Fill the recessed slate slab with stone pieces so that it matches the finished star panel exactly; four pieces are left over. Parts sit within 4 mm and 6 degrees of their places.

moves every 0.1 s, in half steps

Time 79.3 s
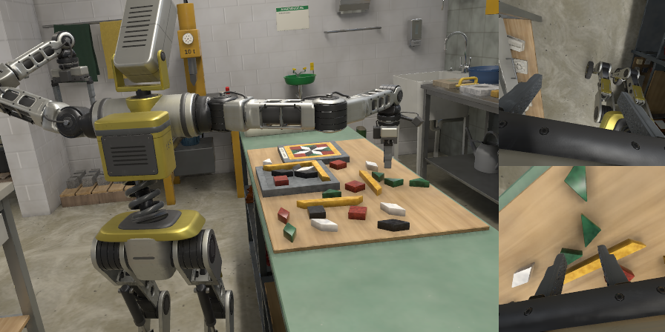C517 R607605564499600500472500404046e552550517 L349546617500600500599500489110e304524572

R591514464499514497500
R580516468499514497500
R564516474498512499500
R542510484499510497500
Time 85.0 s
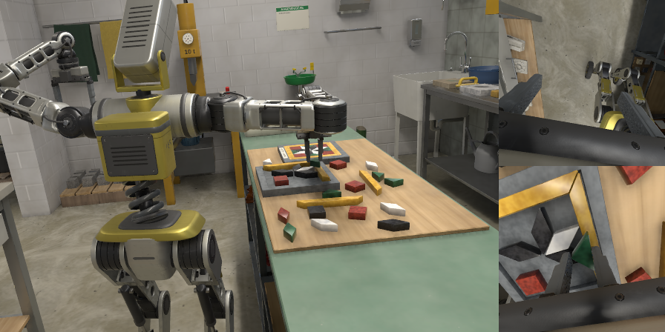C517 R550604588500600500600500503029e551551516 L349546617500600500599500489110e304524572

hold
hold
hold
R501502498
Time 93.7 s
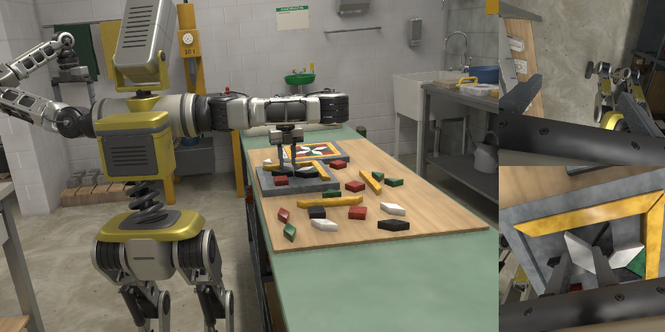C517 R529609597500600500600500508030e556549530 L349546617500600500599500489110e304524572

R500510500500502500500
R500506500
hold
hold
R500500500500500500510
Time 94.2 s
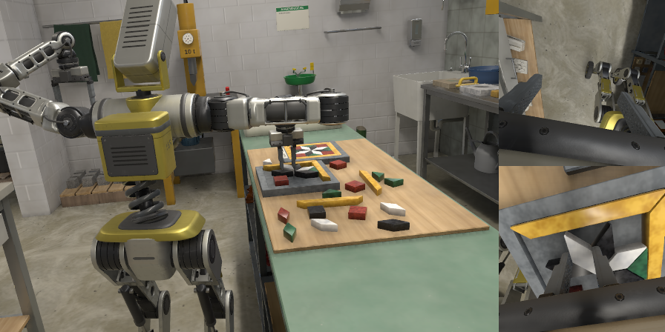C517 R529610597500600500600500507030e556549530 L349546617500600500599500489110e304524572

R500500500500500500505
hold
hold
R500498500
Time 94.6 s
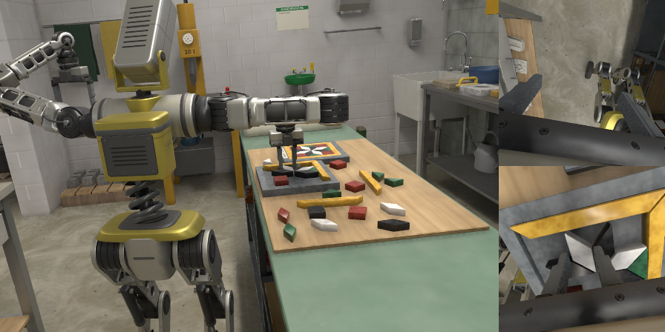C517 R529610596500600500600500507035e556549530 L349546617500600500599500489110e304524572

R500490500
R504482502500498500500e499506497
R519482506500492500500e499506497
R538488513500486500525e500502500
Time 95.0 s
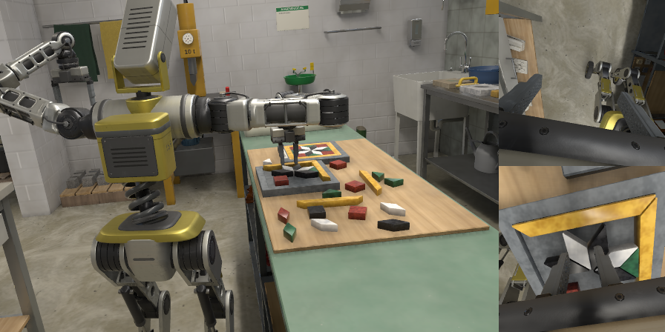C517 R530608597500600500599500510035e556550529 L349546617500600500599500489110e304525572

R563490521500484500500e501498503
R581490530500482500500e502500510
R588492533500480500500e503500517
R589496531500478500500e504498521
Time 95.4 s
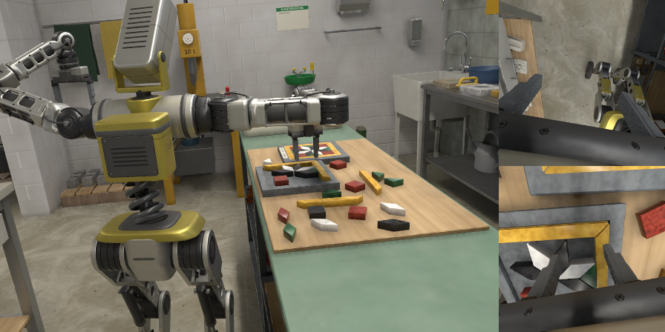C517 R548605604500600500597500525060e556550531 L349546617500600500599500489110e304524572

R589500531500480500500e504498526
R589504531500480500500
R589510531501480498500
R584512529501480498500
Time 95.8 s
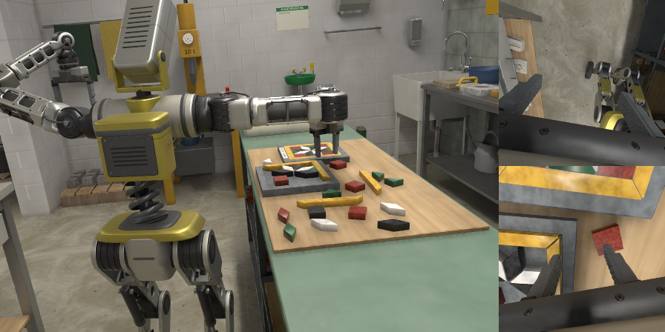C517 R567607610499600500592501539060e557550538 L349546617500600500599500489110e304524572

R566512523501482498500
R545510516501484498500
R523506508
hold
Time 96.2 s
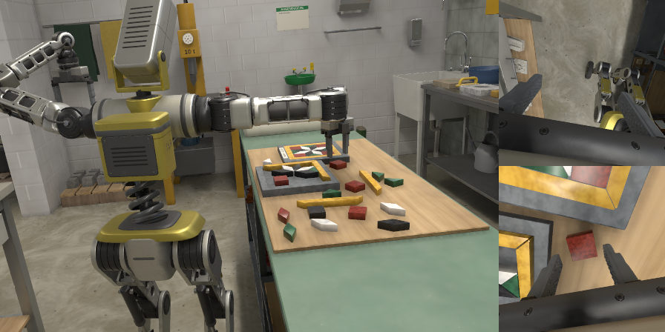C517 R575608613499600500588500547060e557550543 L349546617500600500599500489110e304524572

R502500501
hold
R500504500
R500518500
R501532498
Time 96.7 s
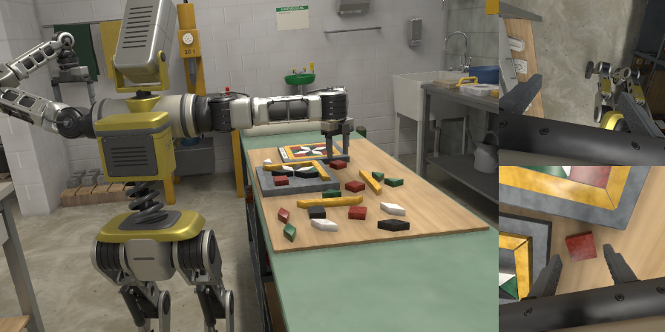C517 R575610613500600500588500547060e557550543 L349546617500600500599500489110e304524572

R499534497
R498526499
R499514502
R500508500
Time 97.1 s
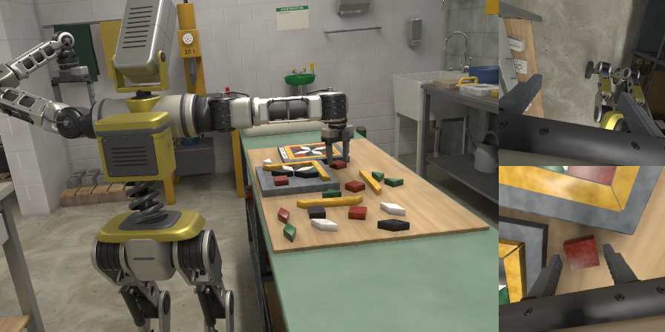C517 R575615613500600500588500547060e557551544 L349546617500600500599500489110e304524572

hold
R500500500
R500498500500500500473
hold
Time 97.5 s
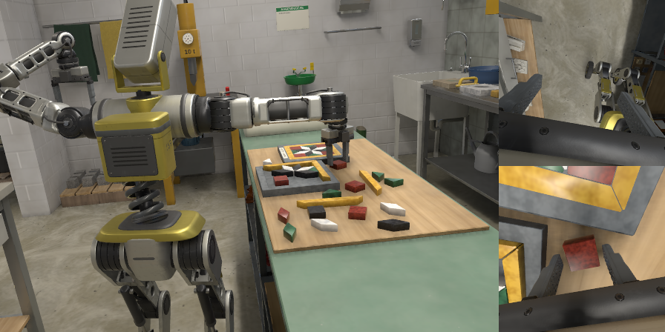C517 R575615613500600500588500547043e557551544 L349546617500600500599500489110e304524572

R500500500
hold
hold
R500492500
R500482500
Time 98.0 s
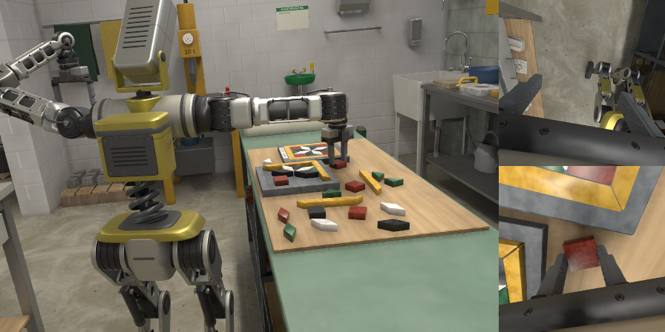C517 R575615613500600500588500547043e557551544 L349546617500600500599500489110e304524572

R500466500
R500452500
R489452495500506500500
R472464490498516499500
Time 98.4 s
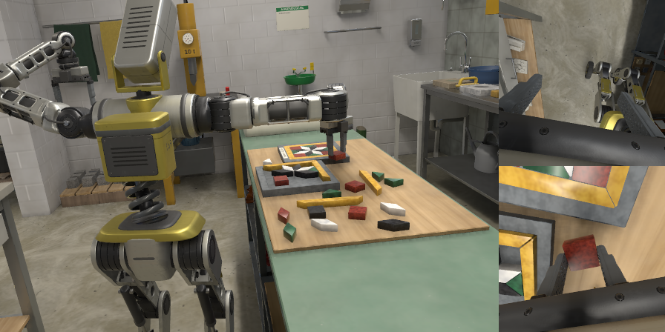C517 R574606612500600500590500544043e557550542 L349546617500600500599500489110e304524572

R445476480498524499500
R423480472500530500500
R408486465499532502500
R404496464499532502500e496506461 Le500498500
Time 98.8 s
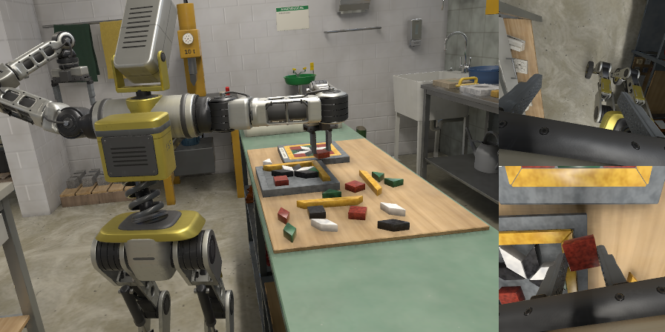C517 R557602606501600500597499524043e557549535 L349546617500600500599500489110e304524572

R418506468499530502500
R438512477501526503500
R463512485499518502500
R483504494
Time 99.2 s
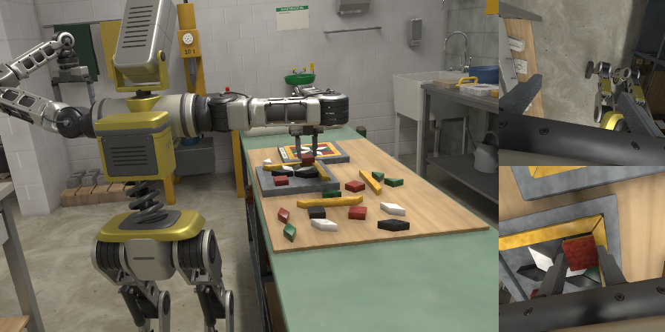C517 R546604602500600500600500508043e556550530 L349546617500600500599500489110e304524572

R496500498
R500500500
hold
R500502500
R500508500
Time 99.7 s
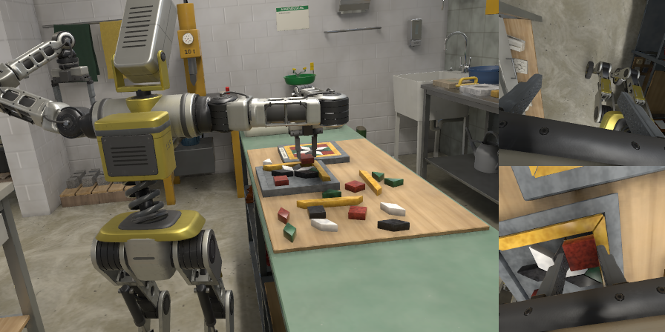C517 R546604602500600500600500508043e556550530 L349546617500600500599500489110e304524572

R500510500500498500500
R500510500
R500510500
R500512500
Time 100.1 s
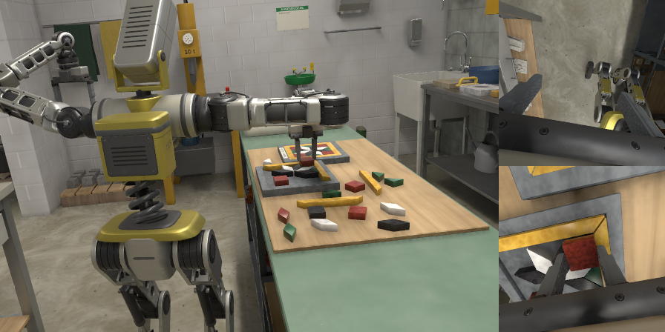C517 R546607602500600500600500509043e556550530 L349546617500600500599500489110e304524572

R500512500
R500510500
R500510500500502500500
R500510500
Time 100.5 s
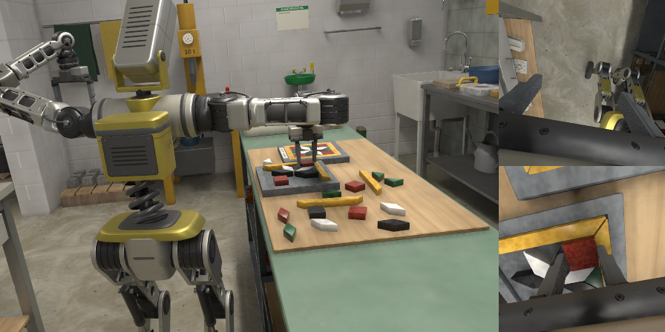C517 R546609602500600500600500508043e556550530 L349546617500600500599500489110e304524572

R500508500
R500504500
hold
hold
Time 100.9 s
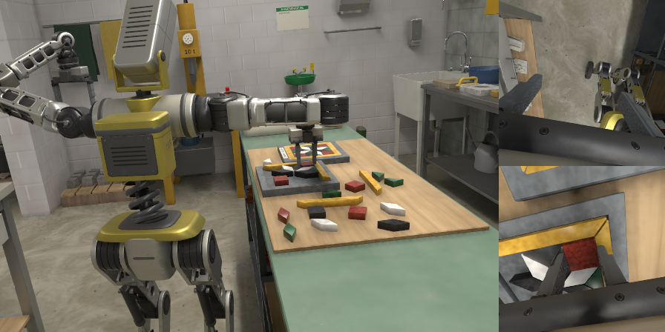C517 R546610602500600500600500508043e556550530 L349546617500600500599500489110e304524572

R500500500500500500510
R500500500500500500504
hold
hold
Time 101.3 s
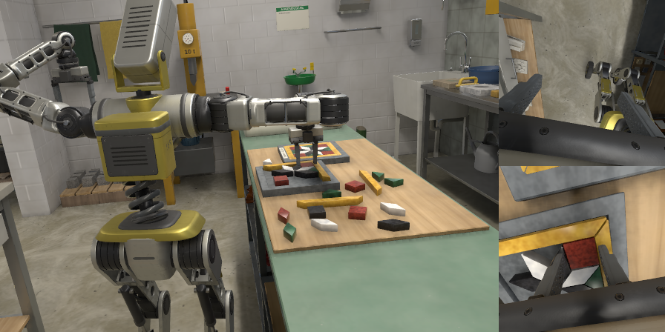C517 R546610602500600500600500508047e556550530 L349546617500600500599500489110e304524572

R500496500
R500486500
R500474500
R500462500
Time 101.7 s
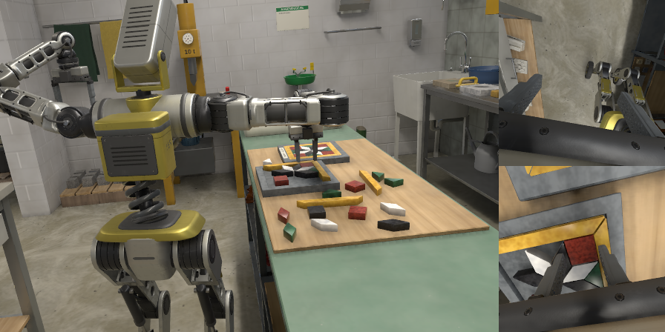C517 R546607602500600500600500508047e556550530 L349546617500600500599500489110e304524572

R500460500
R500476500
hold
R500500500
hold
B500500499
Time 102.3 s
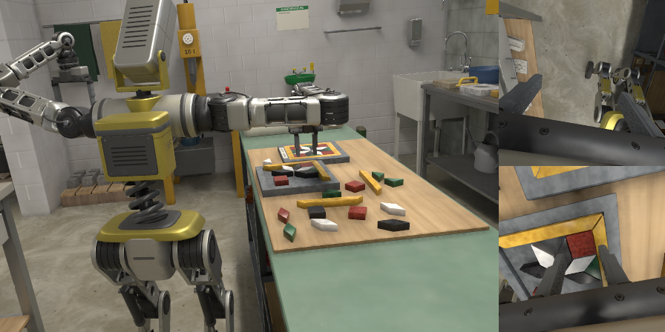C517 R546602602500600500600500508047e556550530 L349546617500600500599500489110e304524572

B500500491
B499500478
L502500501 B499500464
R502500496 B498500451
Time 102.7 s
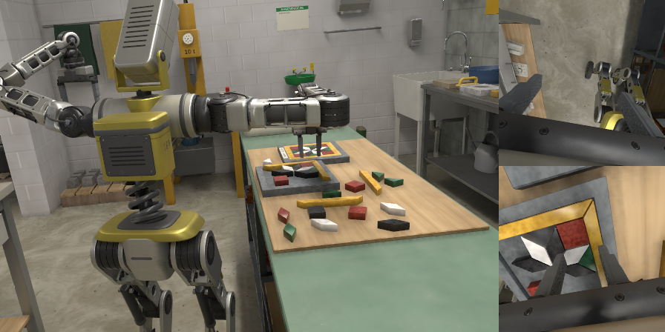C517 R549602594500600500600500502047e555550523 L354546621500600500599500483110e306524579

B498500441
R501500498 B497500433
L502500501 B497500427
B497500424
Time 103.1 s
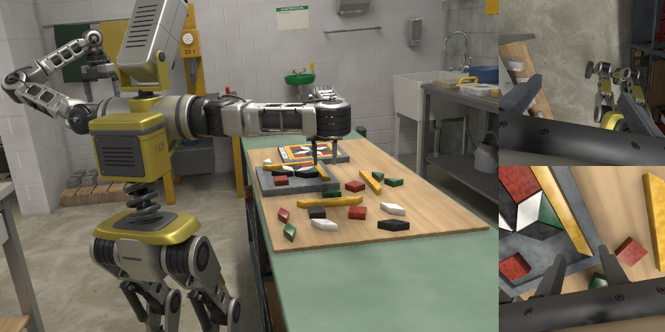C517 R557602572500600500599500486047e549550496 L369546631500600500595500467110e316524600

B498500424
R500500500 B498501427
B498501433
B498500441
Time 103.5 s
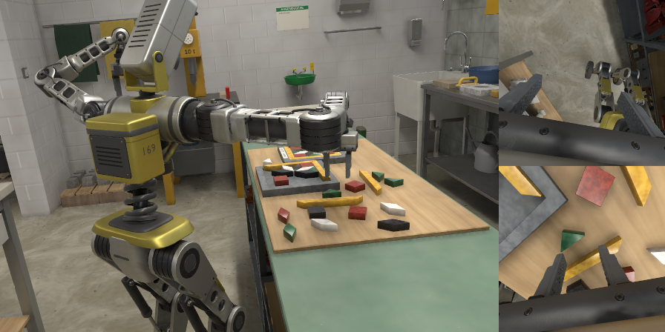C517 R561602541500600500593500464047e537550470 L391546641500600500585500447110e332524622

B498500451
B498500463
R499500502 L497500501 B499500477
L496500500 B500500490
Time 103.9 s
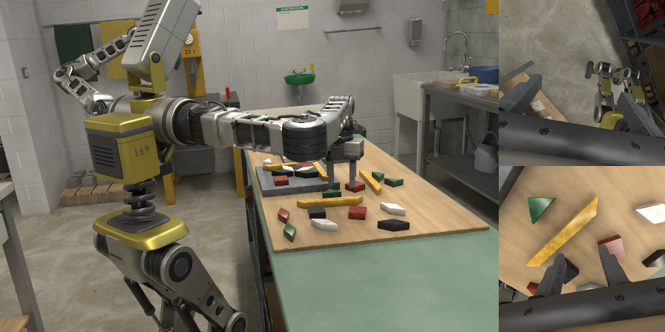C517 R560602522500600500587500452047e528550457 L405546644500600500577500436110e342524632

R501500503
R501500503
hold
hold
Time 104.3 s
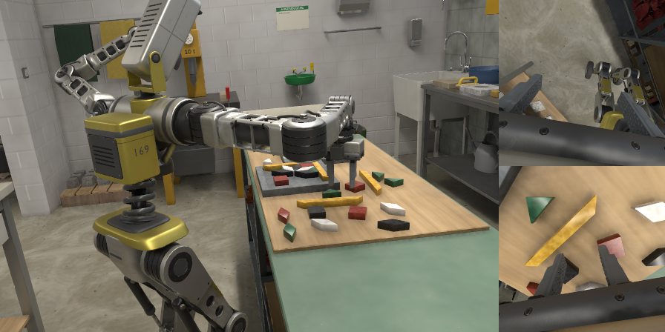C517 R560602522500600500587500451047e528550457 L405546644500600500577500436110e342524632

hold
R515512476500492500512
R528524451500484500500
R535528437500480500500
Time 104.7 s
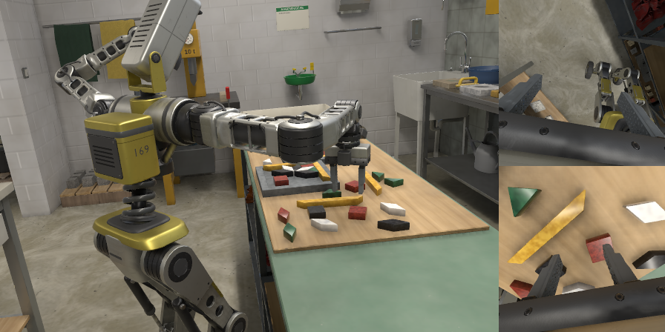C517 R564605515500600500591500458059e526550455 L405546644500600500577500436110e342524632

R534526443500482500500
R520516465500488500500
R508506488
R501500498
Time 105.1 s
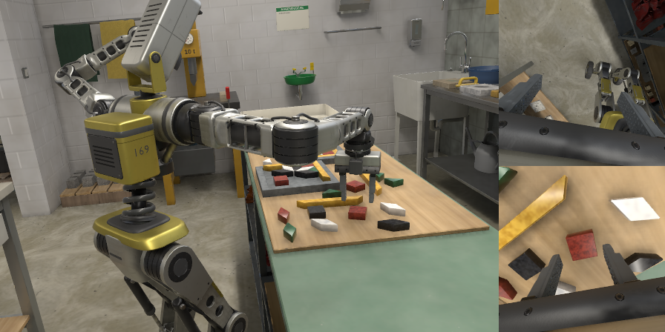C517 R567608509500600500594500465059e523550452 L405546644500600500577500436110e342524632

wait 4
R499498502
hold
hold
hold
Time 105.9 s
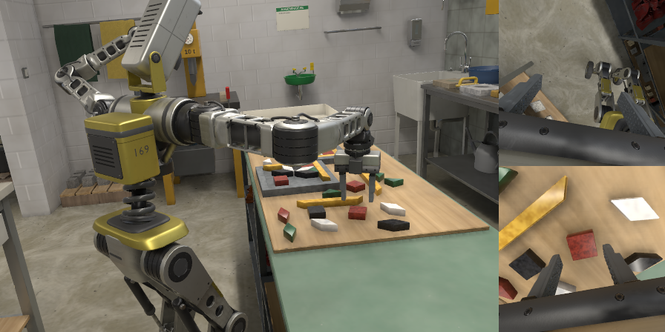C517 R567608509500600500594500465059e523550452 L405546644500600500577500436110e342524632

R500518500
R500532500
R501536498
R500528500
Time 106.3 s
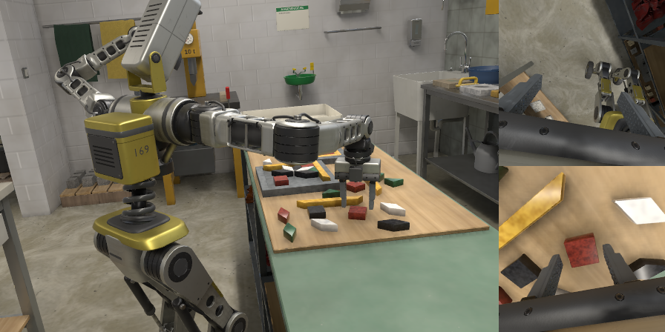C517 R567613509500600500594500465059e524549453 L405546644500600500577500436110e342524632

R500516500
R500506500
hold
hold
R500500500500500500474
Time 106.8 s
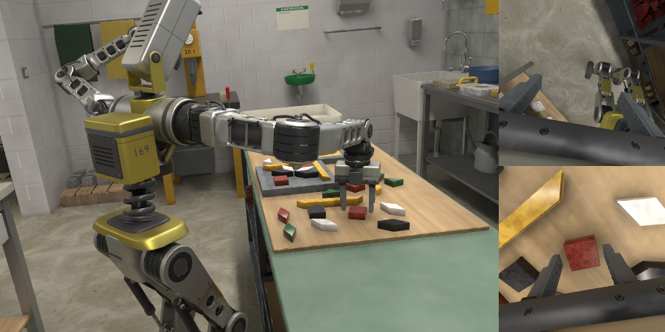C517 R567615509500600500594500465059e524549453 L405546644500600500577500436110e342524632

hold
hold
hold
R500498500
R500488500
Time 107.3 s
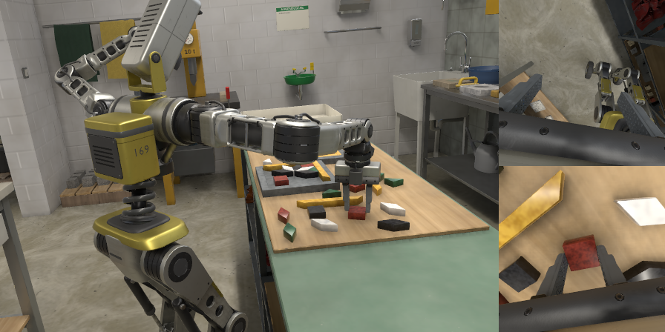C517 R567615509500600500594500465043e524549453 L405546644500600500577500436110e342524632

R500476500
R500460500
R498452504
R490462517500496500500
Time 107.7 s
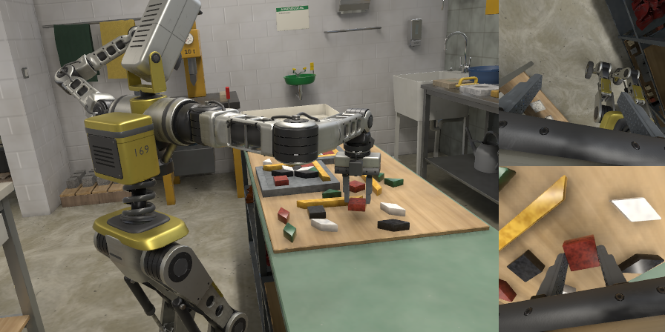C517 R567609509500600500594500465043e523549452 L405546644500600500577500436110e342524632

R478480539500492500500
R466488566500488500500
R455488585500488500500
R451488594500488500500
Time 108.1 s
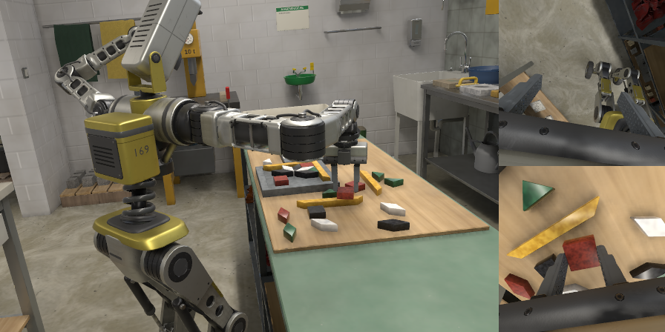C517 R561604522500600500596500472043e529549457 L405546644500600500577500436110e342524632

R449490595500488500500
R448492597500488500500
R449494595502488501500
R450494596501488503500e547492580 Le500500500
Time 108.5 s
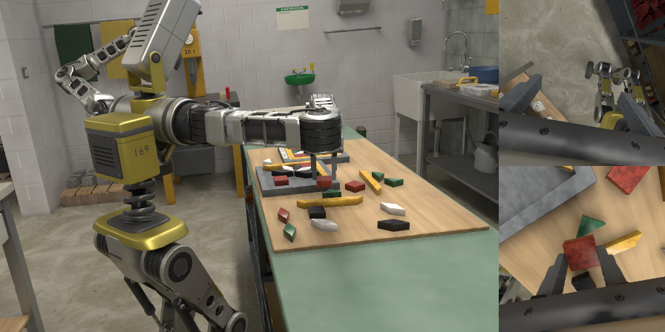C517 R549603542500600500598500480043e539549471 L405546644500600500577500436110e342524632

R450494596500488500500
R450496596501488498500
R449500595500486500500
R451500594502486501500
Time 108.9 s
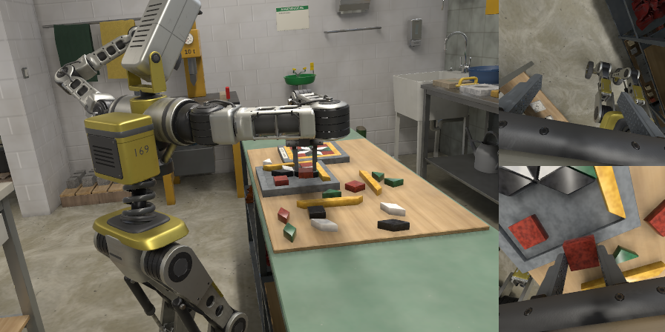C517 R539602563500600499599500490043e548548491 L405546644500600500577500436110e342524632

R449500595502488501500
R449502595502488501500e508496609
R449502595500488500500e501490606
R451504594500488500500e493494604
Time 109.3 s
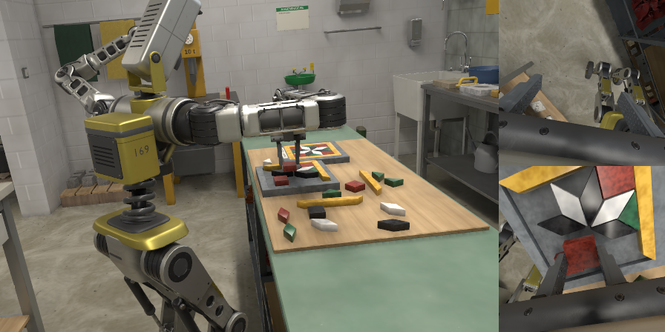C517 R528602583500600500600500499043e550547514 L405546644500600500577500436110e342524632

R453504591500488500500
R460506574502490501500
R473508551502490501500
R488504527
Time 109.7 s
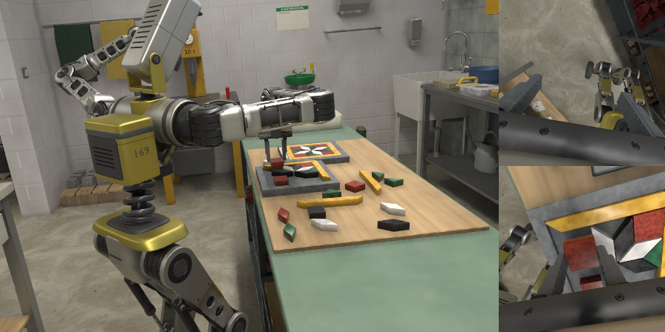C517 R519604599500600499600501507043e546547532 L405546644500600500577500436110e342524632

R496500509
hold
hold
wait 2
R501500498
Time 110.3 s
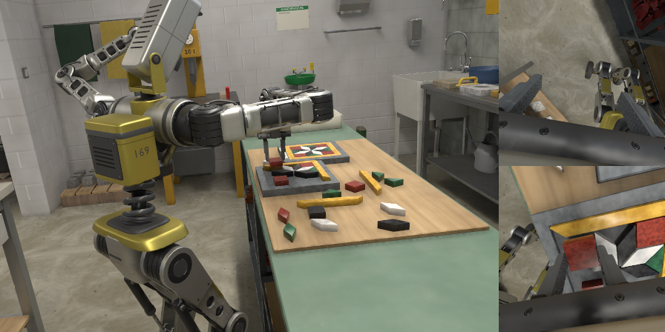C517 R519604600499600500600501508043e546548533 L405546644500600500577500436110e342524632

hold
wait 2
R500502500
R500506500
R500510500
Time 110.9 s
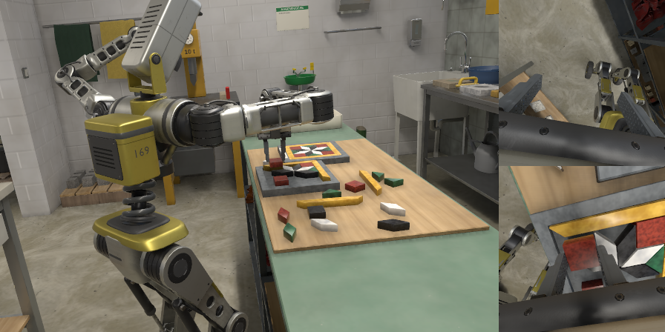C517 R519605600499600500600501507043e546548533 L405546644500600500577500436110e342524632

R498512499
R498512499
R500510500
R502510501501500498500
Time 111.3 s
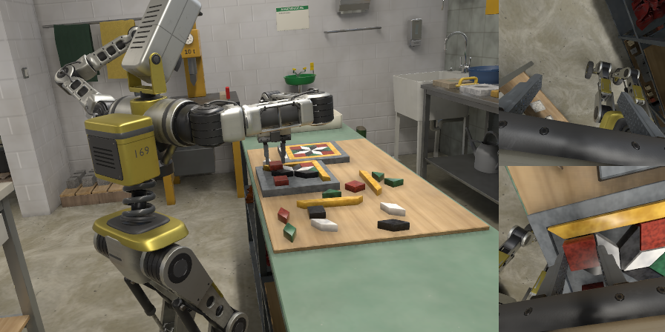C517 R518607600499600500600501507043e546549533 L405546644500600500577500436110e342524632

R500510500
R500510500
R501510498
R501510498
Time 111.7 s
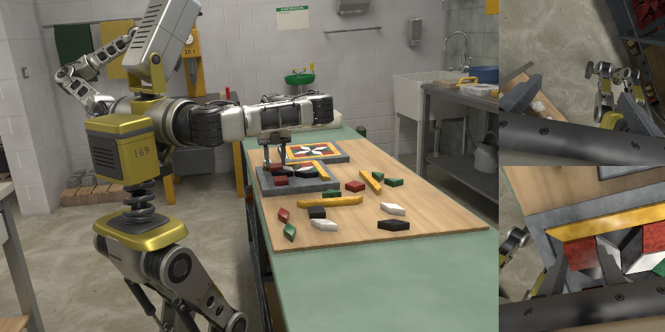C517 R519609600500600500600500508043e546550533 L405546644500600500577500436110e342524632

hold
R500502500
hold
hold
R500500500500500500510
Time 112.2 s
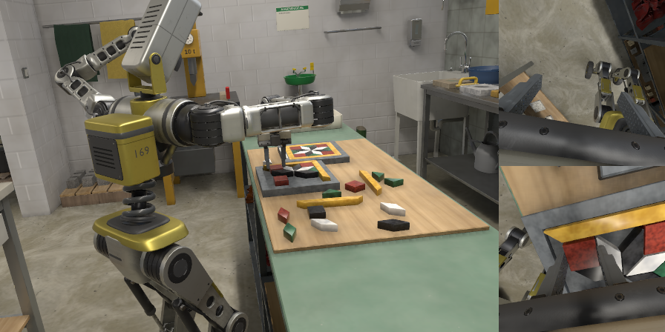C517 R519610599500600500600500507043e546551533 L405546644500600500577500436110e342524632

R500500500500500500504
hold
hold
R500498500
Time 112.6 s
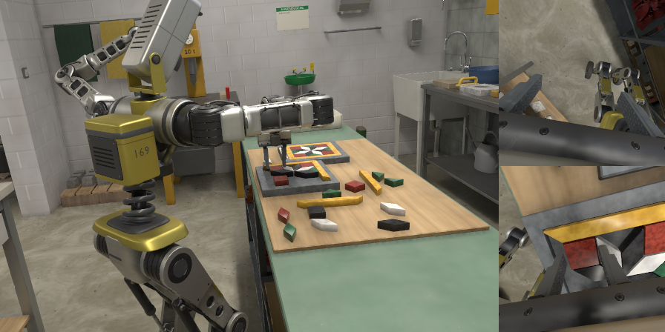C517 R519610599500600500600500507047e546551533 L405546644500600500577500436110e342524632

R500490500
R505480498
R521480492
R540482483500500500489
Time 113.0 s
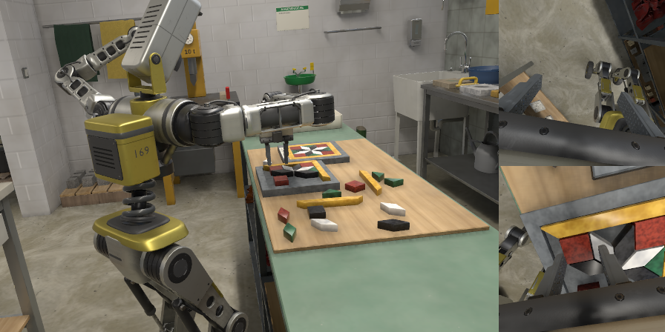C517 R522607598500600500600500508047e547549532 L405546644500600500577500436110e342524632

R569484474500502500500
R588484465
R597486460500502500500
R599488461500502500500
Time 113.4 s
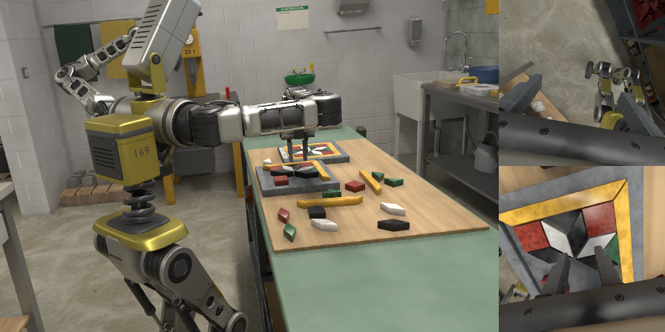C517 R538604592500600500600500506036e549548521 L405546644500600500577500436110e342524632

R598492463
R598496463498502499500e503494464
R599498461e501494472
R597502460500502500500e501496474
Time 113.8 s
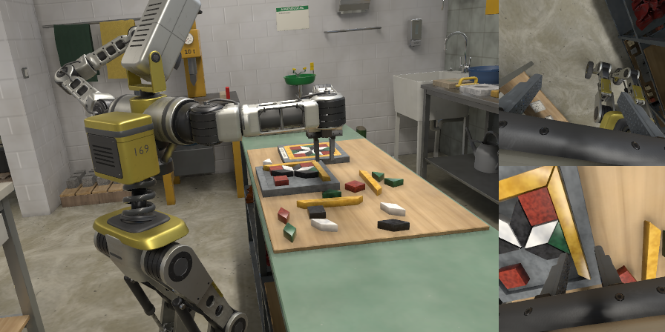C517 R561603583500600500600500505036e550547513 L405546644500600500577500436110e342524632

R597506460500504500500
R598506463
R598510463
R592512465501502498500
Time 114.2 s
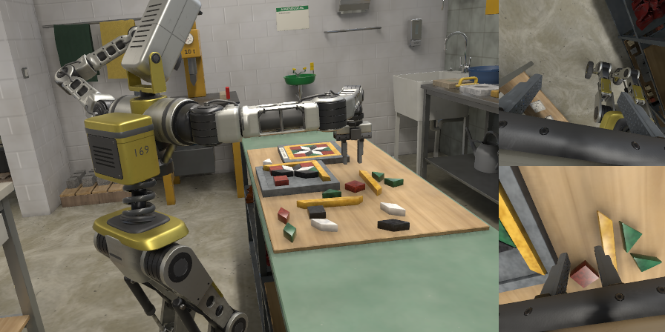C517 R580604576499600500600501503036e550548510 L405546644500600500577500436110e342524632

R572514471
R550512481
R526508492
hold
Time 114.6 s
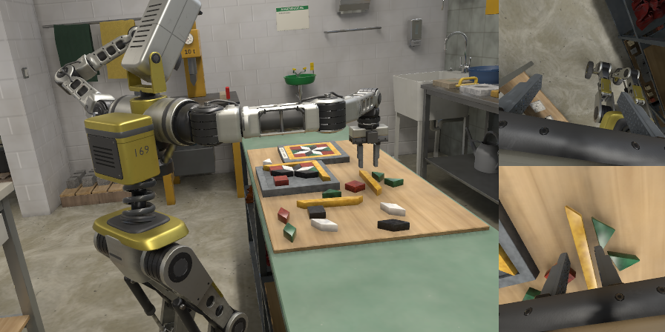C517 R591607571500600500600500503036e550550512 L405546644500600500577500436110e342524632

R500500500
hold
R501504494
R499522469
